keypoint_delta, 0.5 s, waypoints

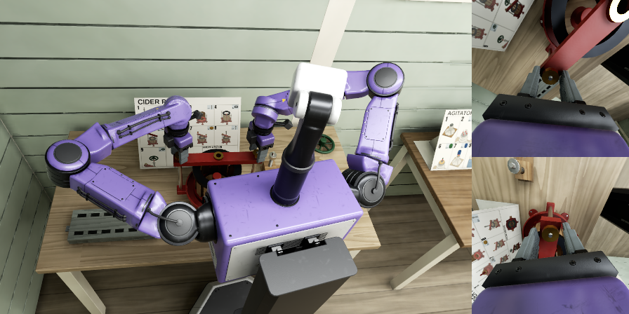R 162 925 768, 1 100 0, 41 0 -91, 48. L -106 924 738, 0 100 0, 62 0 -78, 41. Base. Camera 1198, 7 78 63, 100 -9 0

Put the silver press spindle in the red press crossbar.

R541494552483500491515500511 L477467493508500508489499490 B500500500
